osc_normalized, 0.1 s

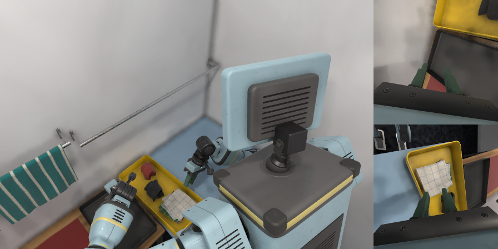R 367 123 143, -12 45 -88, -21 86 47, 30. L 473 451 171, 58 18 -79, -75 -24 -61, 40. Base. Camera -122 456 1099, 60 -39 -70, -52 -85 2

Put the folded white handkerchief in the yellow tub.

[0.045, -0.051, 0.022, 0.006, -0.019, -0.038, 0.42, 0.000, 0.000, 0.000, 0.000, 0.000, 0.000, 0.28, 0.000, 0.000, 0.000]
